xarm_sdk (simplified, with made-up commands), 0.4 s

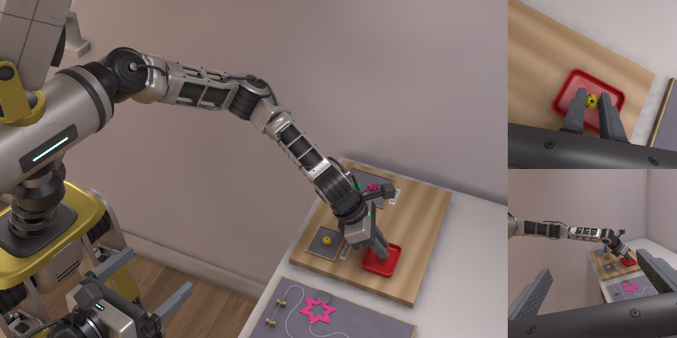R 398 -57 358, 0 100 -8, 100 1 5, 110. L 560 435 64, 51 27 -82, 47 -88 0, 18. Base. Camera 872 -443 1118, -44 59 -68, 80 60 0
right.set_servo_cartesian([398.5, -56.9, 358.2, 150.0, -84.7, 120.2])
right.set_gripper_position(850)
left.set_servo_cartesian([560.0, 435.1, 63.7, -179.8, -35.4, 27.8])
left.set_gripper_position(136)
base.move(0.0, 0.0, 0.0)

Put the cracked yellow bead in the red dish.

right.set_servo_cartesian([398.6, -56.8, 358.5, 149.9, -84.7, 120.4])
left.set_servo_cartesian([560.2, 435.5, 45.2, -179.7, -35.5, 27.7])
left.set_gripper_position(115)
base.move(-0.2, 0.0, 0.0)
